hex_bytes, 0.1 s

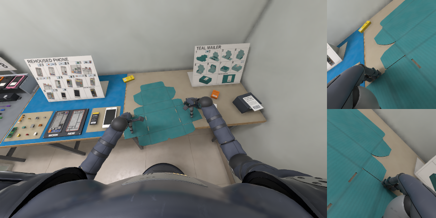R 180 671 428, 1 100 -4, -27 4 96, 96, tips 15 -12 123, 21 106 124, 5 106 125, -13 107 122, -28 104 102. L -217 671 314, 1 100 -4, 27 -4 -96, 96, tips 15 12 123, 21 -106 124, 4 -106 125, -13 -107 122, -28 -104 102. Base. Head 1 57. Camera 1509, 0 84 54, 100 0 0

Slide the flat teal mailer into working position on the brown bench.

8047DB80E8008008000008008008008008008008008008008008008008008008007F580580B800800800000800800800800800800800800800800800800800800800800800800800800
